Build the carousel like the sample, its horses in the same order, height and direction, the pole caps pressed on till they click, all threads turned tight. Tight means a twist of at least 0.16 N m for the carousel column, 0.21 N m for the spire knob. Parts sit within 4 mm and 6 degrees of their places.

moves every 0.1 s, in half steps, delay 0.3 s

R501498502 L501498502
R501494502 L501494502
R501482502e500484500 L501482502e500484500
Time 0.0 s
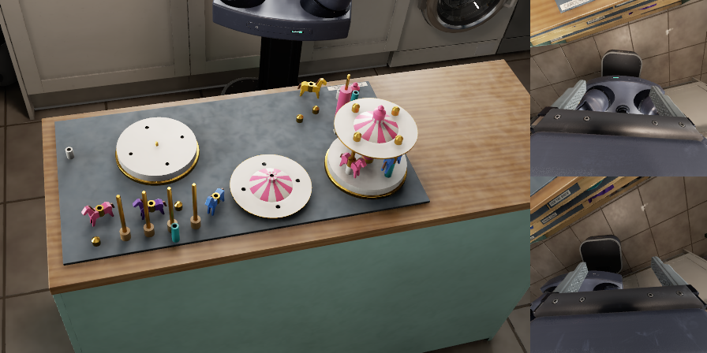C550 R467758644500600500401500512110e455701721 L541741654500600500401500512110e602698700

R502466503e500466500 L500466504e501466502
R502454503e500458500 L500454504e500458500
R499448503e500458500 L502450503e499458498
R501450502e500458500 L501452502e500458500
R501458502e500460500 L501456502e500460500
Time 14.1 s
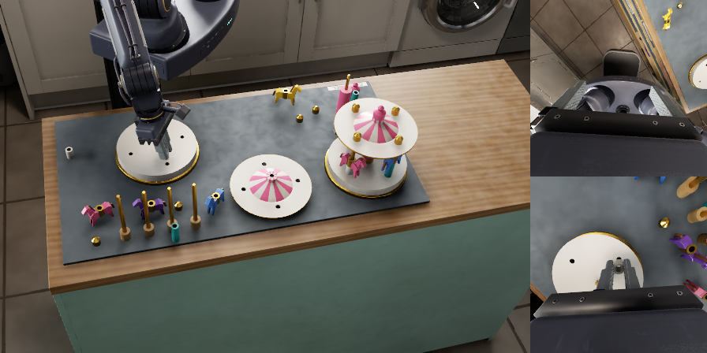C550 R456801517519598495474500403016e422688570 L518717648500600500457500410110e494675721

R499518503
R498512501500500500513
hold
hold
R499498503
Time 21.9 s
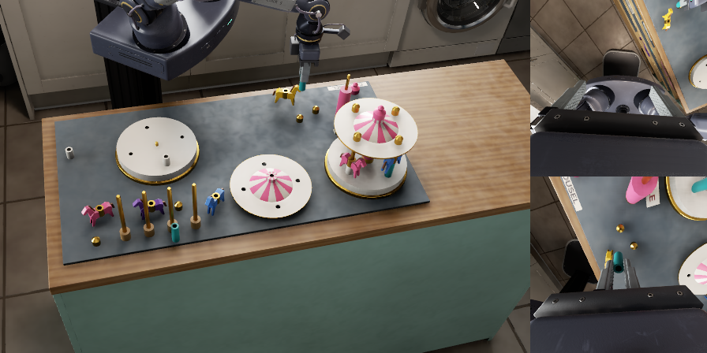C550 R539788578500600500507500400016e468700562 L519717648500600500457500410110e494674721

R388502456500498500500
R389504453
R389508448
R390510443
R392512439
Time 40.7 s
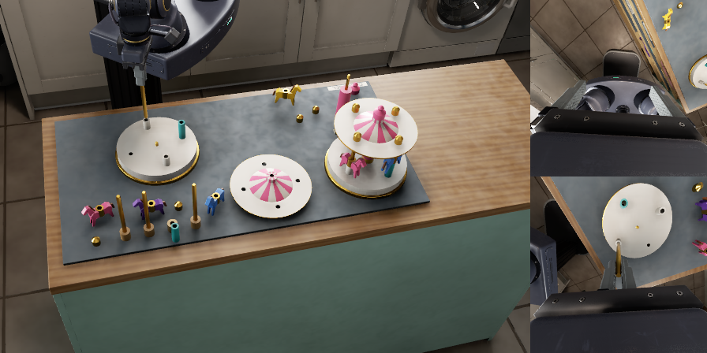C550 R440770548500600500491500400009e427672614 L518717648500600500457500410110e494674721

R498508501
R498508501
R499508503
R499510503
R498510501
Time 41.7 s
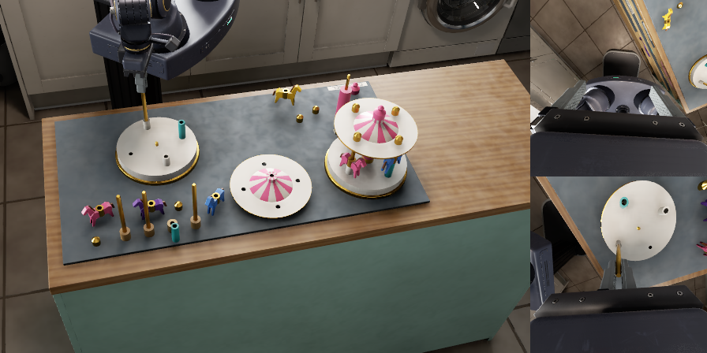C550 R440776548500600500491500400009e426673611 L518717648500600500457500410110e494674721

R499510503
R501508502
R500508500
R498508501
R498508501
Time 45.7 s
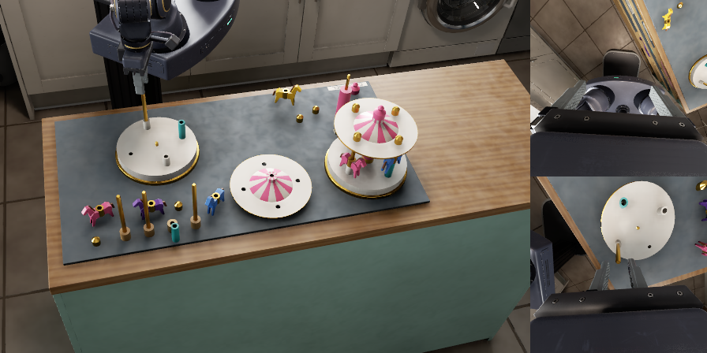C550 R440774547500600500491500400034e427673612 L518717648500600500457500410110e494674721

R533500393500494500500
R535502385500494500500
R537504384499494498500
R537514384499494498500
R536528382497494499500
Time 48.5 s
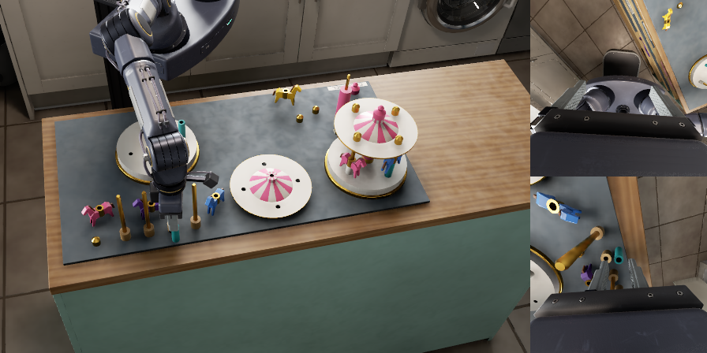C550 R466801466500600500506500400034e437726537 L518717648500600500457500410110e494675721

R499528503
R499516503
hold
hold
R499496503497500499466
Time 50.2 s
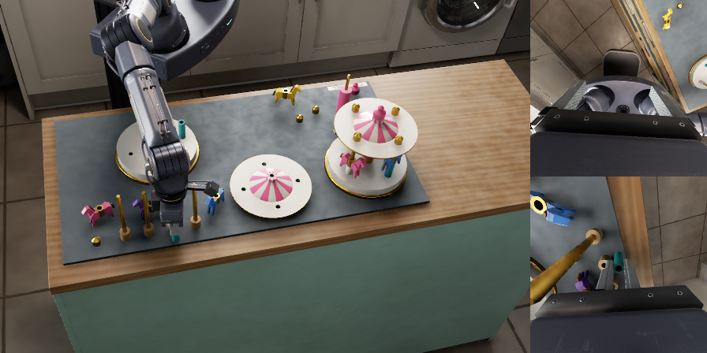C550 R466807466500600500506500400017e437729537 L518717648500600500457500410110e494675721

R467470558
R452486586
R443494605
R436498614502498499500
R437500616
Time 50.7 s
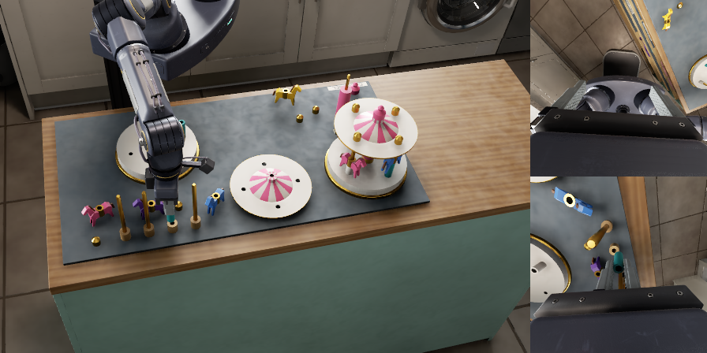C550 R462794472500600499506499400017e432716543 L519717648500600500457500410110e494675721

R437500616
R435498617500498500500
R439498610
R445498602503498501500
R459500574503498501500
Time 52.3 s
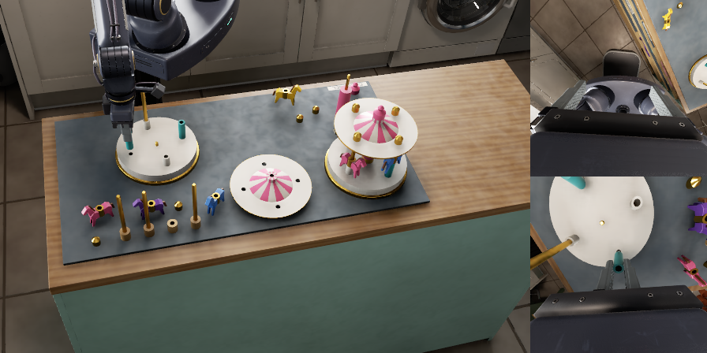C550 R433794525500600500509500400017e420682580 L518717648500600500457500410110e494675721

R499506503
R499514503
R498520501
R498522501
R499518503
R499512503500500500512
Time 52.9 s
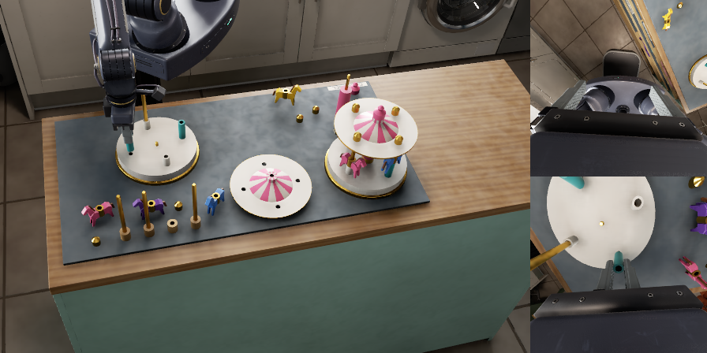C550 R433797524501600500509500400017e420682579 L518717648500600500457500410110e494675721

hold
hold
hold
hold
hold
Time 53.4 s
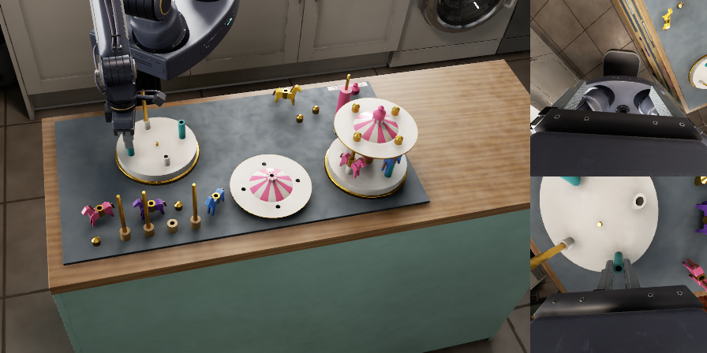C550 R433800524500600500509500400017e419684576 L518717648500600500457500410110e494675721

hold
R499498503
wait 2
R499480503
R501460502
R507442493
R517436482
R535442462
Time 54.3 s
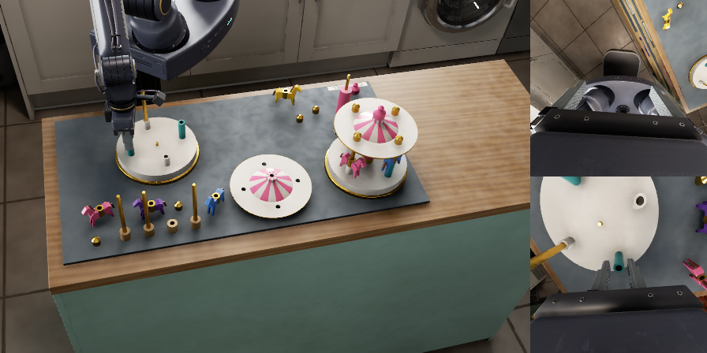C550 R433799524500600500509500400029e419684577 L518717648500600500457500410110e494675721

R552448443500502500500e493514474
R567456429e490528450
R574458417
R579464414498502501500
R580472416
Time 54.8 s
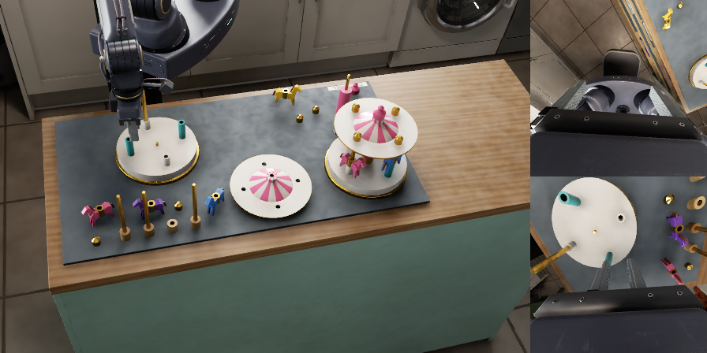C550 R440784516500600500508500400029e420682579 L518717648500600500457500410110e494675721

R578484417
R579492414499502498500
R571496421
R563498431
R543498452
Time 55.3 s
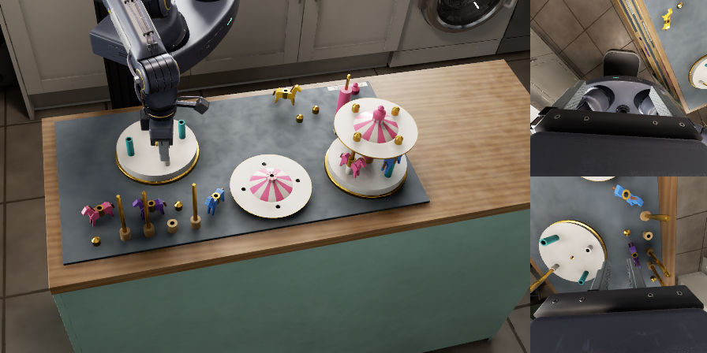C550 R461776493500600500507500400029e425696559 L518717648500600500457500410110e494674721

R525496473
R509496488
hold
R499498503
hold
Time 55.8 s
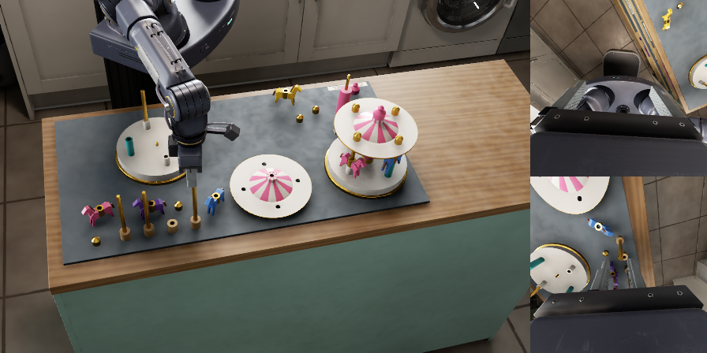C550 R476776477500600500506500400029e438711545 L519717648500600500457500410110e494675721

hold
hold
R499510503
R499526503
R499542503
R499546503
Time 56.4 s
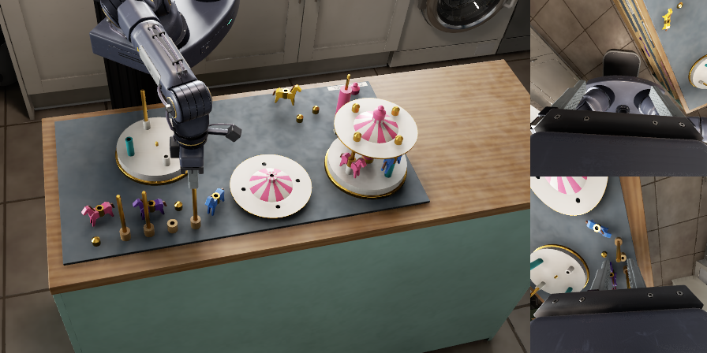C550 R477776476500600500506500400029e438712545 L518717648500600500457500410110e494674721

R499538503
R499526503
R499510503
hold
hold
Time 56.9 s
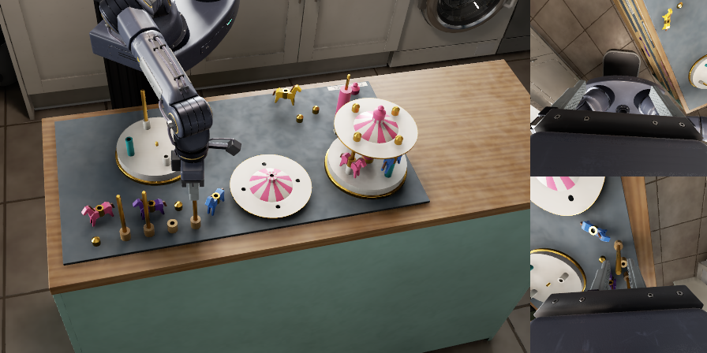C550 R477787476500600500506500400029e438714543 L518717648500600500457500410110e494674721

R499498503500500500471
hold
hold
hold
hold
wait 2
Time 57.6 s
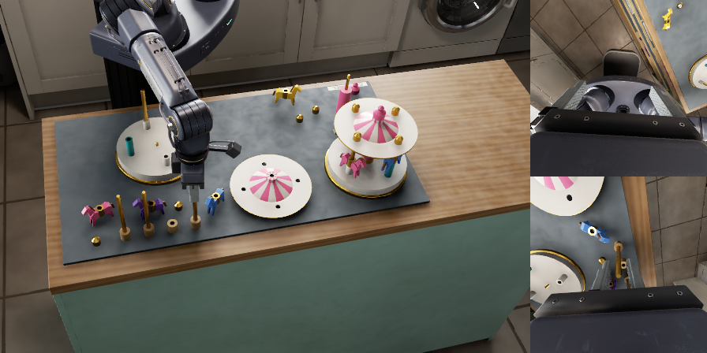C550 R477788476500600500506500400019e438715543 L518717648500600500457500410110e494674721

hold
R499476503
R498454504
R498432508
R496424516e495476515
R492432540e480458529
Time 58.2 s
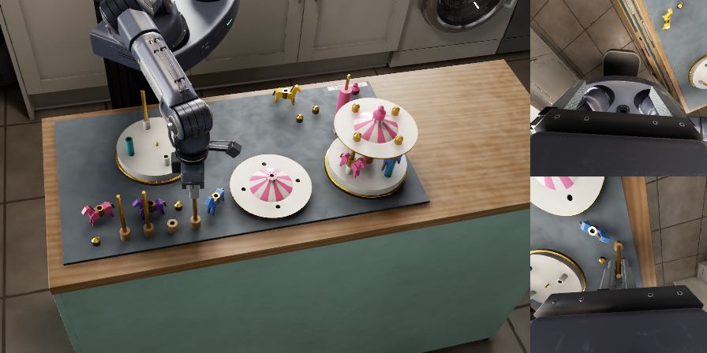C550 R477786476500600500506500400009e438714543 L518717648500600500457500410110e494675721

R485446568e465436547
R480452597e456420569
R475456616500498500500e454414586
R474466626
R475476628
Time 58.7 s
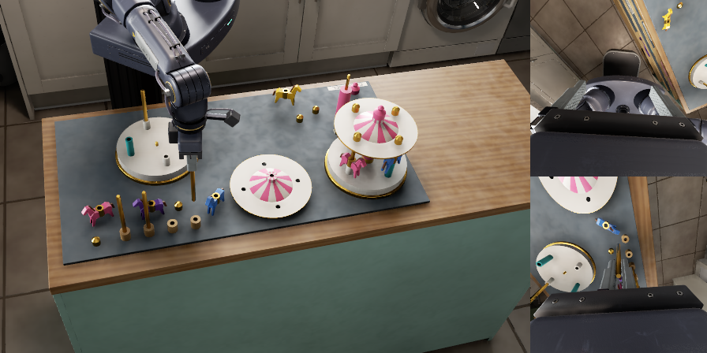C550 R475770484500600499506499400009e434703551 L518717648500600500457500410110e494675721

R476486625503498501500
R476494622
R476498618
R477498603
R483498576
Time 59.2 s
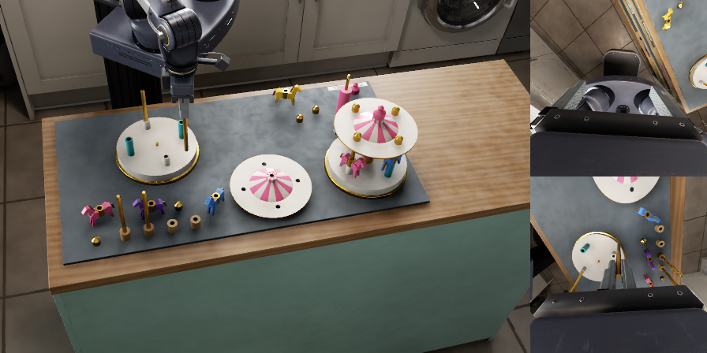C550 R469762516500600499508499400009e424682578 L518717648500600500457500410110e494674721

R490498546
R496498521500498500500
hold
hold
R498498501
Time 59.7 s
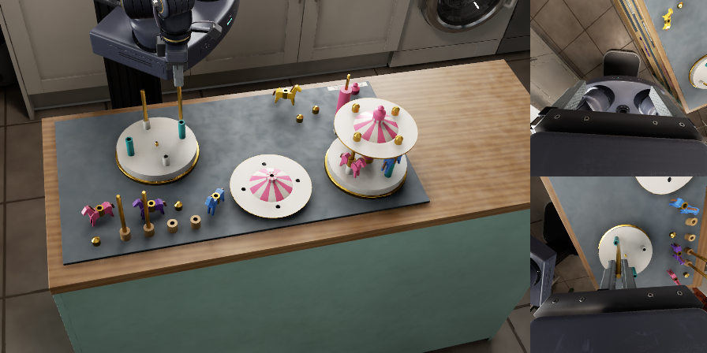C550 R464762540500600500508500400009e423674601 L518717648500600500457500410110e494674721

hold
hold
R497498502
hold
hold
hold
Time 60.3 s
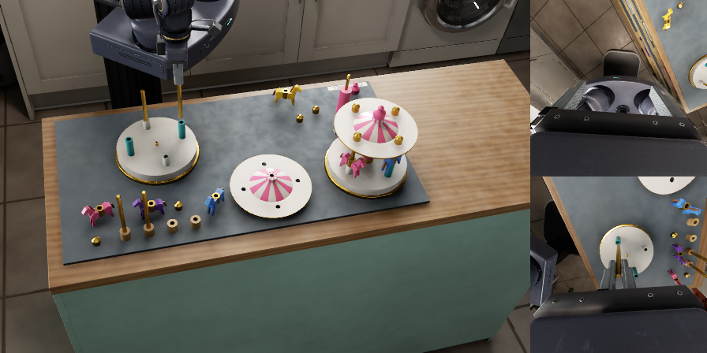C550 R464762541500600499509499400009e423674601 L518717648500600500457500410110e494674721

R499500503
R501504502
R501506502
R499506503502500499500
R499506503
R499508503
R499510503
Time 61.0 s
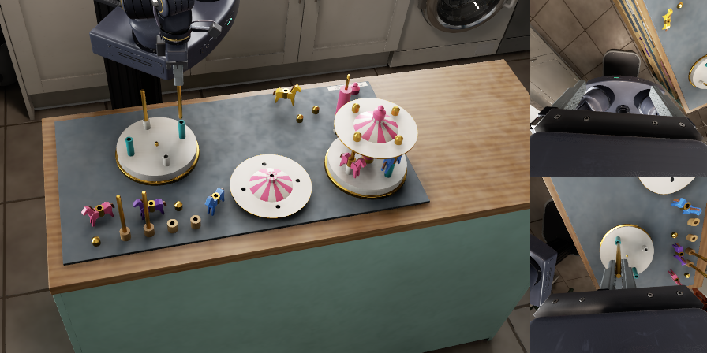C550 R464763541500600499509499400009e423674601 L518717648500600500457500410110e494674721

R499510503
R499508503
R498508501
R498510501
R499510503
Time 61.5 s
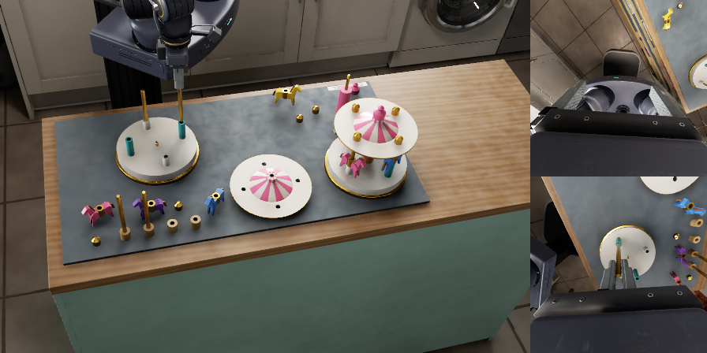C550 R464765541500600500509500400009e423675600 L518717648500600500457500410110e494674721

R499510503
R499510503
R498508501
R498508501
R498510501
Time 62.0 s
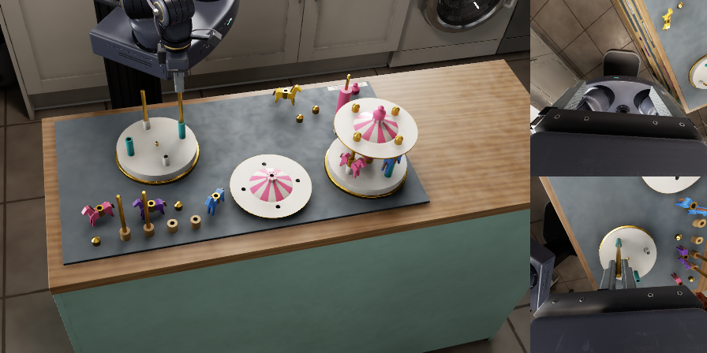C550 R464768541500600500509500400009e423675598 L518717648500600500457500410110e494674721

R499510503
R499508503
R499508503
R498510501
R498510501
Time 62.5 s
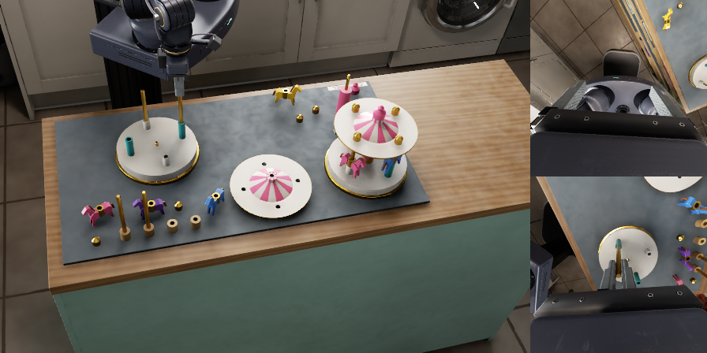C550 R464771541500600500509500400009e423675596 L518717648500600500457500410110e494674721

R498508504
R498508504
R498510501
R498510501
R499508503
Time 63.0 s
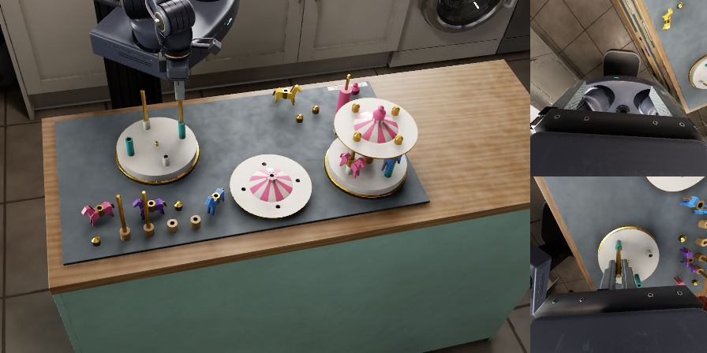C550 R464774541500600500509500400009e423676595 L518717648500600500457500410110e494674721

R499508503
R499510503
R498510501
R498508501
R498508501
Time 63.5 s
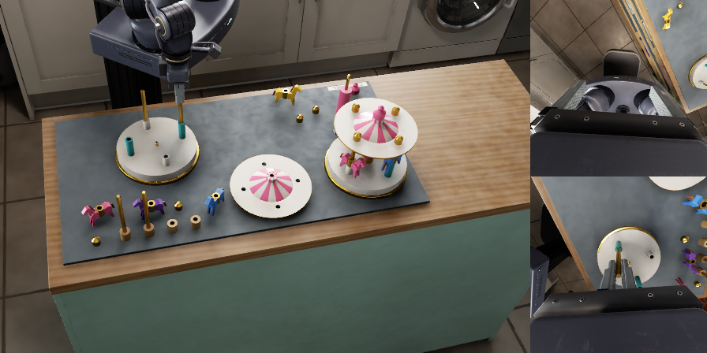C550 R464777541500600500509500400009e423676593 L518717648500600500457500410110e494674721

R499508503
R499508503
R498508501
R498508501
R499508503
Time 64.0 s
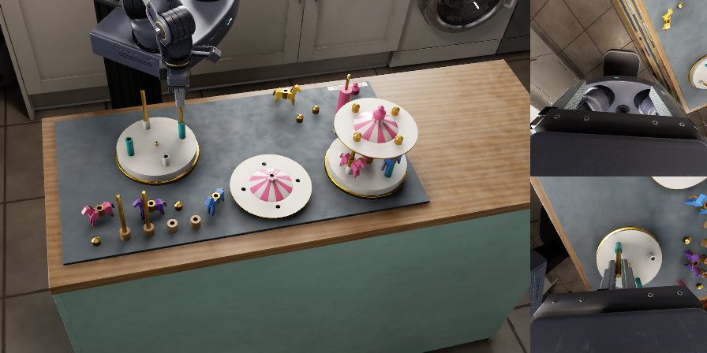C550 R464780541500600500509500400009e423677591 L518717648500600500457500410110e494674721

R499508503
R499508503
R498508501
R498508501
R499508503
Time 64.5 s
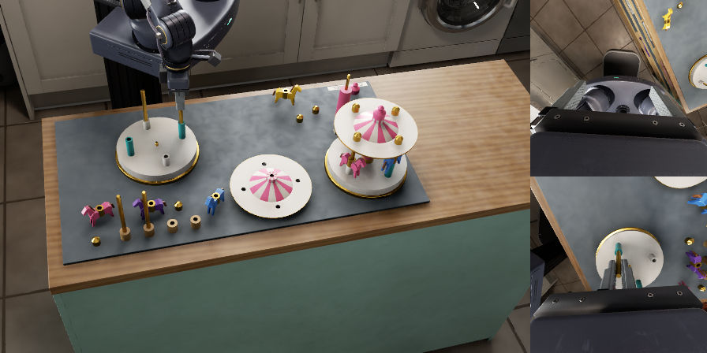C550 R464783541500600500509500400009e424677589 L518717648500600500457500410110e494674721

R499506503
hold
hold
R498498501500500500513
hold
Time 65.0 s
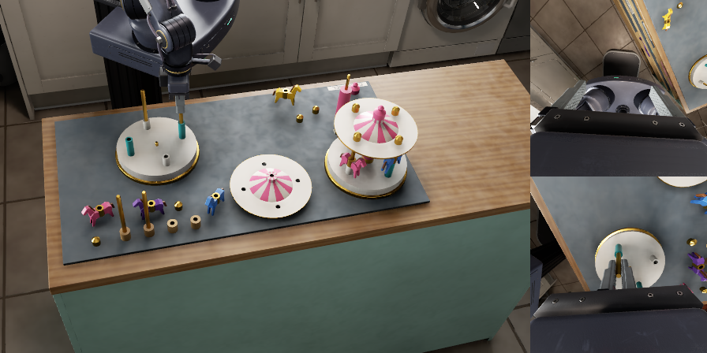C550 R464785541500600500509500400009e424678587 L518717648500600500457500410110e494674721

hold
hold
hold
hold
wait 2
R499498503
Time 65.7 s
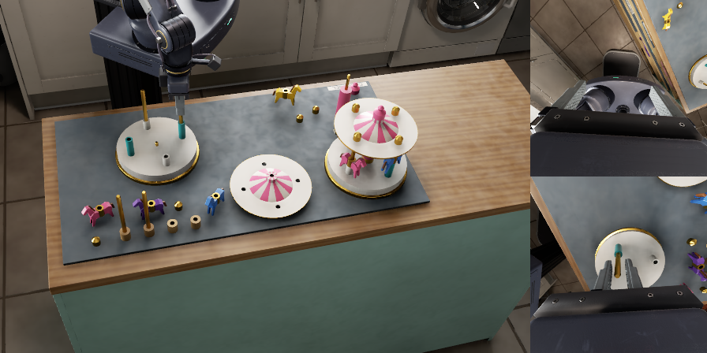C550 R464785541500600500509500400022e424678587 L518717648500600500457500410110e494674721

R499486503
R499470503
R499454503
R499446503
R499456498
R496478493500500500506
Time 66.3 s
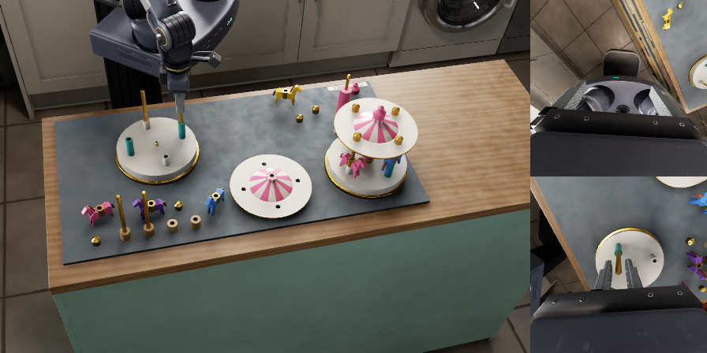C550 R464782541500600500509500400022e424677589 L518717648500600500457500410110e494674721

R493494474500502500500
R489498451500506500500
R483500422500508500500
R479500400500508500500
R476500388498508501500e495536419
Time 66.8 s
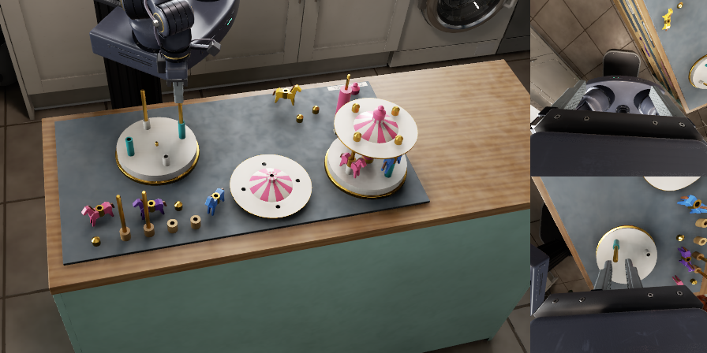C550 R463774538500600500508500400022e423676593 L518717648500600500457500410110e494674721

R475498386498510501500
R475498386500510500500
R478498387499508498500
R477500385497510499500
R475500386498510501500
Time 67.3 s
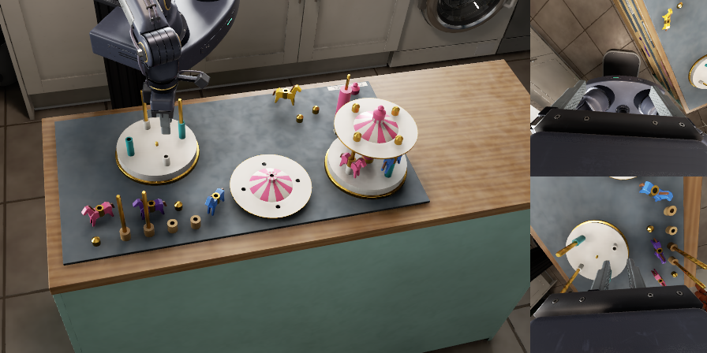C550 R458774511500600500500500400028e423685574 L518717648500600500457500410110e494674721

R477502394498508501500
R483504412497508499500
R487504437
R490500461498502501500
R495498484498502501500
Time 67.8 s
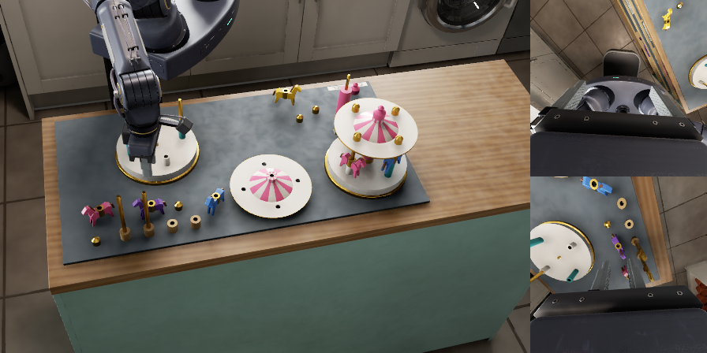C550 R452774479500600501491501400028e426703552 L518717648500600500457500410110e494674721

hold
hold
hold
hold
hold
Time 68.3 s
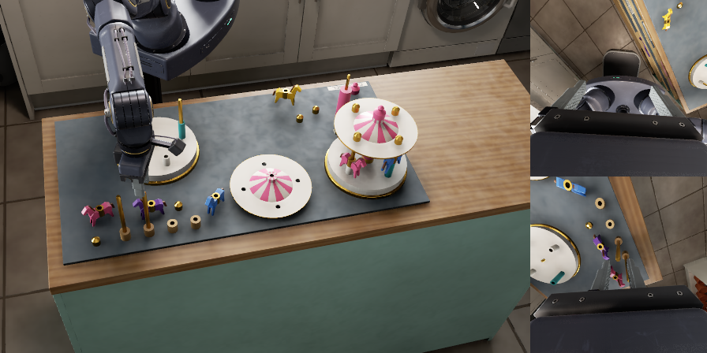C550 R450776469500600500488500401028e429712545 L518717648500600500457500410110e494674721

hold
R500496504
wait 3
R501512502
R501528502
R499540503
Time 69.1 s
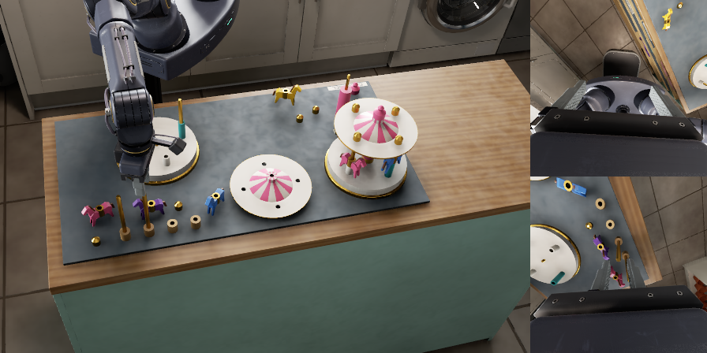C550 R450775470500600500488500401028e429711545 L518717648500600500457500410110e494674721

R498546504
R499538503
R499528503
R498512504
R498502504
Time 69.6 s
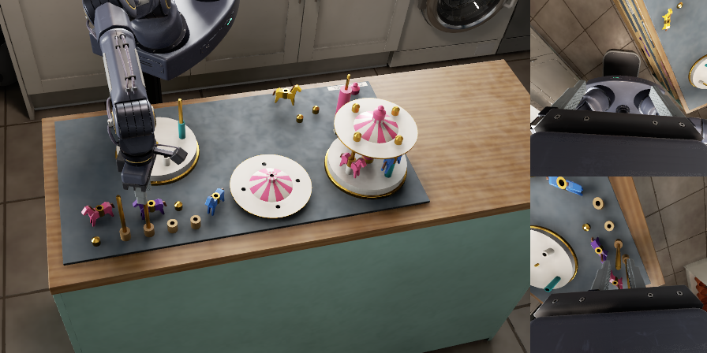C550 R450784469500600500488500401028e429713544 L518717648500600500457500410110e494674721

hold
R499496503500500500472
hold
hold
R499498503
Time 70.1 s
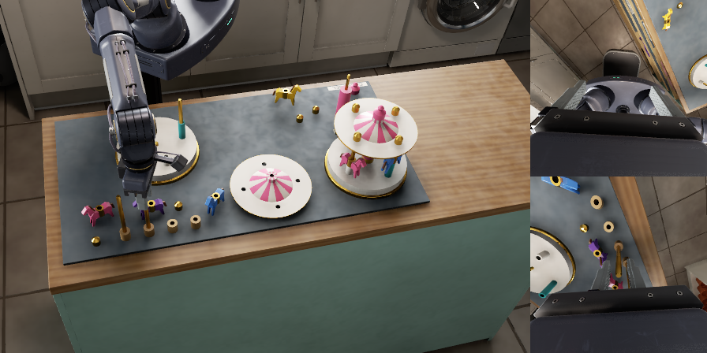C550 R450788470500600500488500401028e428714544 L518717648500600500457500410110e494674721

hold
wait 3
R499486503
R499468503
R498440504e497490507
R496420509
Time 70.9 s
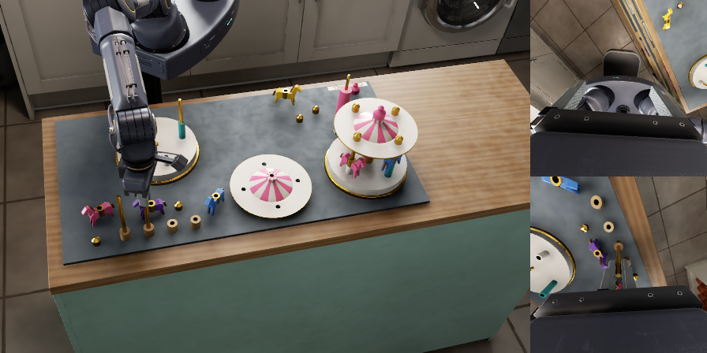C550 R450788469500600500488500401008e428714544 L518717648500600500457500410110e494674721

R491408524
R488410545
R477432573500498500500
R468458597
R466480610
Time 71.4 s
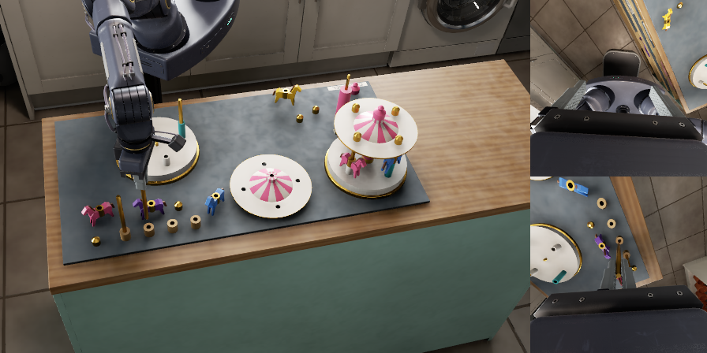C550 R449771471500600500488500401009e428709547 L518717648500600500457500410110e494674721

R465492615500498500500
R465498615
R464498614503498501500
R467498607
R472500592502498499500
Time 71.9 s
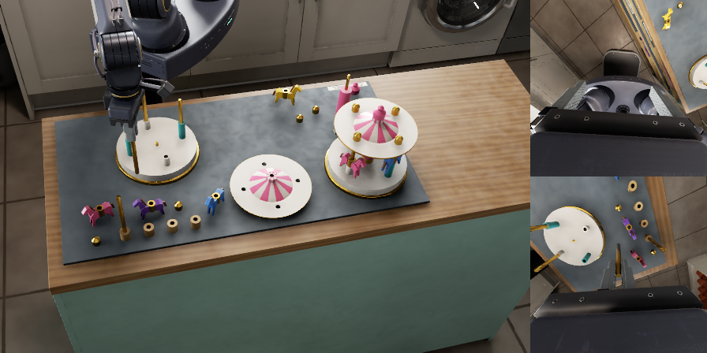C550 R442761497500600499490499401009e421687571 L518717648500600500457500410110e494674721

R479500569
R485498544
R494498520
hold
hold
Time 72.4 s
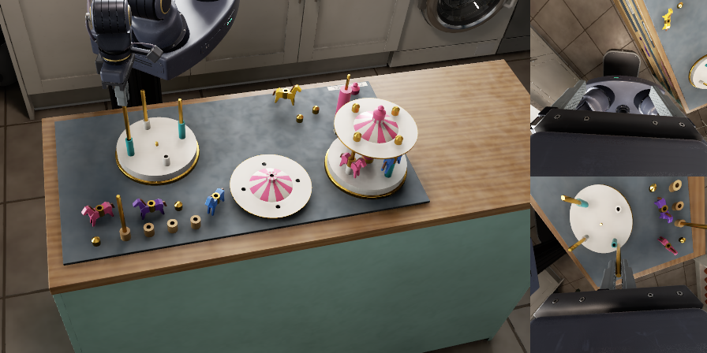C550 R434761522500600500491500400009e425675595 L518717648500600500457500410110e494674721

R498498501
hold
R498500501
R498504501
R498506501
R498508501
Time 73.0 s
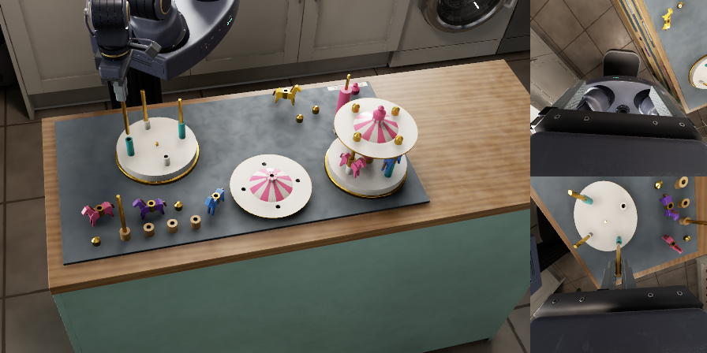C550 R433761524500600500491500400009e426675597 L518717648500600500457500410110e494674721

R499508503
R499508503
R501510502
R501510502
R499508503
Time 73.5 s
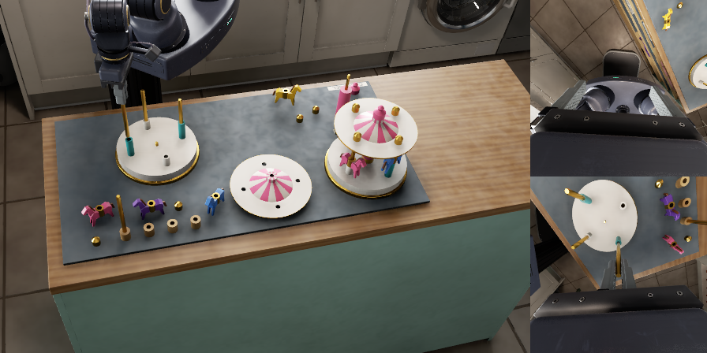C550 R433764524500600500491500400009e425675596 L518717648500600500457500410110e494674721

R499508503
R499510503
R499510503
R499508503
R499508503
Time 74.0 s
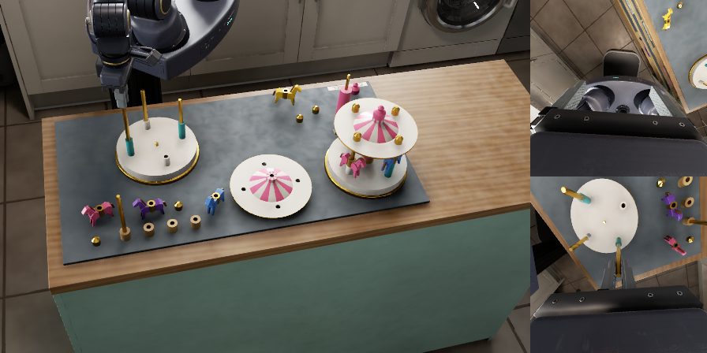C550 R433767524500600500491500400009e425675595 L518717648500600500457500410110e494674721

R499510503
R498510501
R498508501
R499508503
R499508503
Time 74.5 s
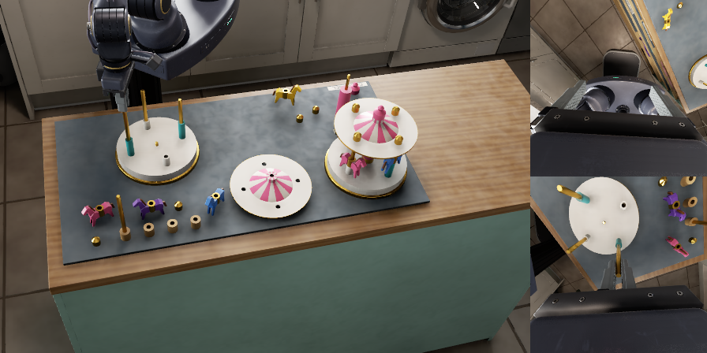C550 R433770524500600500491500400009e425676594 L518717648500600500457500410110e494674721

R499510503
R499510503
R499508503
R499508503
R499510503
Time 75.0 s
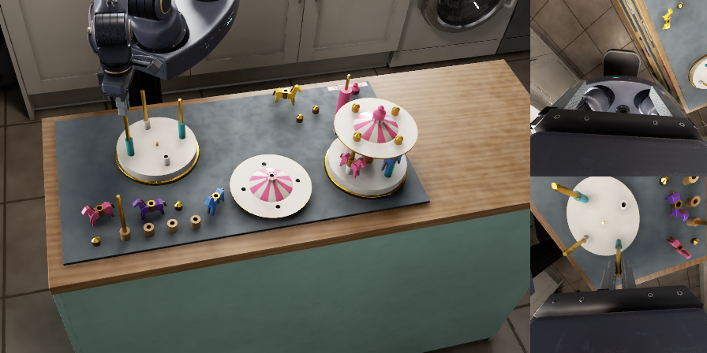C550 R433773524500600500491500400009e424676592 L518717648500600500457500410110e494674721

R498510501
R498508501
R499508503
R499508503
R499510503
